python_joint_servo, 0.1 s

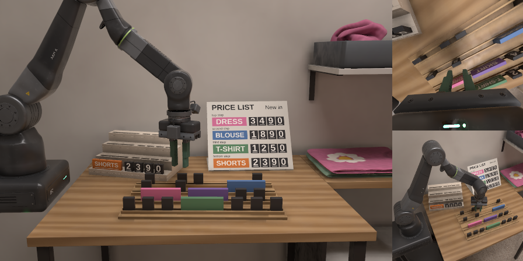R joints 3 42 88 1 50 -66, 551 -89 907, 0 1 -100, 89 -45 0, 24. Torso joints 465. Base. Camera 572 -1167 1225, 2 98 -20, 100 -3 -1
arm.servo_j([0.050, 0.726, 1.536, 0.009, 0.878, -1.156])
arm.gripper.move(0.024)
torso.move(0.465)
base.move(0.000, 0.000, 0.000)

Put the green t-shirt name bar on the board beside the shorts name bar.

arm.servo_j([0.100, 0.757, 1.481, 0.002, 0.903, -0.904])
